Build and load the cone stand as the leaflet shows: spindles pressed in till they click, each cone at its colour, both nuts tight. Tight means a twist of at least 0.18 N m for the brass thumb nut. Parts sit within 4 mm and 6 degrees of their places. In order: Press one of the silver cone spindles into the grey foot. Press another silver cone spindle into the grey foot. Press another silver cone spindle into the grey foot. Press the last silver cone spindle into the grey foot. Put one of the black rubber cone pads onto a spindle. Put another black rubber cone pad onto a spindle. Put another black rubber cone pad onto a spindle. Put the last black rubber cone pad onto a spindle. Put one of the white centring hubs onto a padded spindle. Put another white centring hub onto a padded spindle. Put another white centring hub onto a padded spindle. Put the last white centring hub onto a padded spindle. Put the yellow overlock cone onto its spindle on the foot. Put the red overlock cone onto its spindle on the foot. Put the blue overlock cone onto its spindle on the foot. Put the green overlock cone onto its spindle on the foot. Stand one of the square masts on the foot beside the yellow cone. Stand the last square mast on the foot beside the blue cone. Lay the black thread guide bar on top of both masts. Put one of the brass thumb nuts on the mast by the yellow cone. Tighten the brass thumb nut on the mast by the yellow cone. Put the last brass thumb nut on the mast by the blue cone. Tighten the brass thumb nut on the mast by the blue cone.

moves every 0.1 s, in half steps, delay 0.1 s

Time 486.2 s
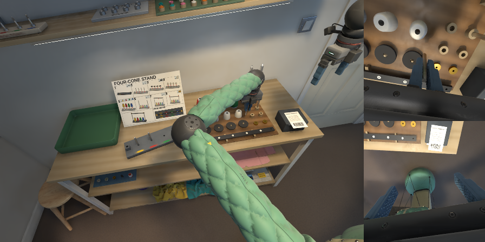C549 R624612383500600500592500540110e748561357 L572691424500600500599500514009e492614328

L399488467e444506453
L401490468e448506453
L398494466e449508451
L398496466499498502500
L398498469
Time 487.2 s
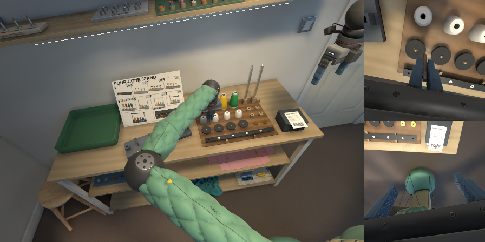C549 R624612383500600500592500540110e748561358 L514690408500600500599500517009e459616293

L398504478500498500500e475518466
L396504481e479518468
L398504482e482520474
L400506483501498503500e485518478
L399506485e487518482
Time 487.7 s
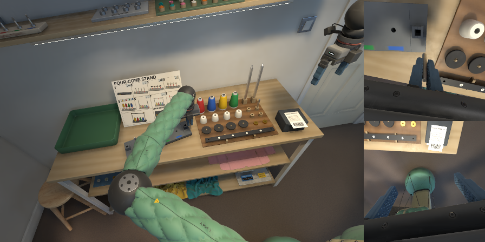C549 R624612383500600500592500540110e748561358 L485692403501600500598499518009e451619281

L398506487e490520485
L407506490500498500500e495516493
L414506491e496518498
L430504494e500516504
L448504494e502512508
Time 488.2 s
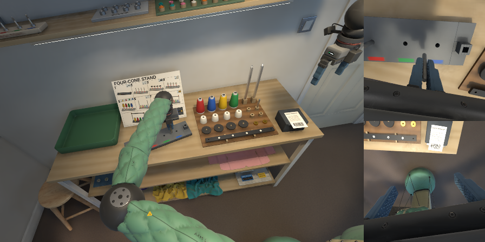C549 R624612382500600500592500540110e748561358 L461694401500600500598500520009e448622276

L463502496
L474500497
L486500497
L492498498
hold
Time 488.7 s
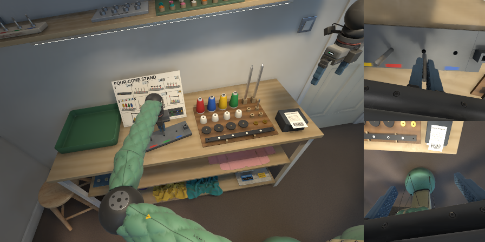C549 R623612382500600500592500540110e748561358 L450696401500600500598500520009e447623274

hold
hold
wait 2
L504496500
hold
hold
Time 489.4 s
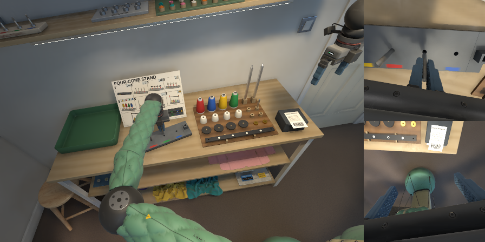C549 R623612382500600500592500540110e748561358 L450696401500600500598500520009e448623275

hold
L501506498
L503516499
L503520499
L501518498
L501518498
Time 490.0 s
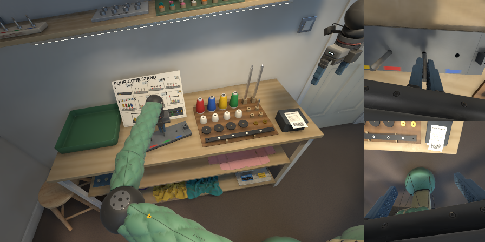C549 R623612382500600500592500540110e748561358 L450700401500600500598500520009e447625275

L501522498
L501520498e508512523
L503514499
L504508497
L501502498
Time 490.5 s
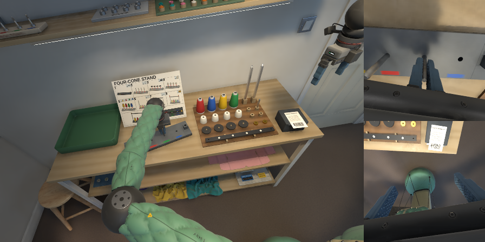C549 R624612382500600500592500540110e748561358 L450703401500600500598500520009e448626276

L501496498
L504490497
L504488497
hold
hold
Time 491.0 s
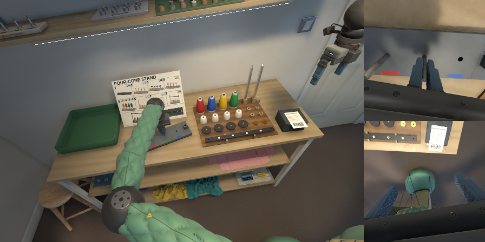C549 R623612383500600500592500540110e748561357 L450703401500600500598500520009e447626275

hold
hold
L503492499
L503496499500500500514
hold
hold
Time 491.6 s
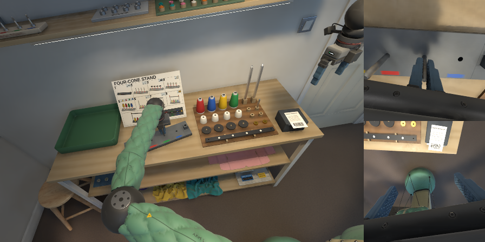C549 R624612382500600500592500540110e748561357 L450703401500600500598500520017e447626275

hold
hold
hold
hold
hold
L502480496
